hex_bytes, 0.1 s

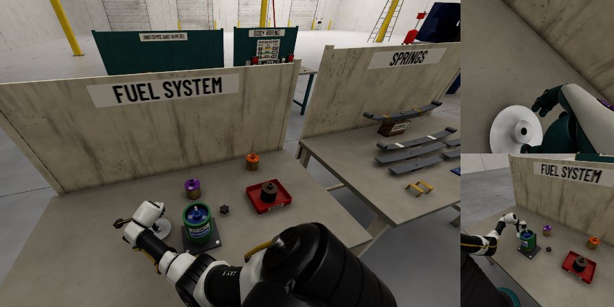R -336 735 466, 1 100 0, -39 0 92, 52, tips 15 13 124, 24 80 126, 6 80 126, -10 40 66, -21 39 59. Base. Camera 806, 0 60 80, 100 0 0

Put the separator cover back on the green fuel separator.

801801805800800800751800800800800800800800800800800800800800800800800800800
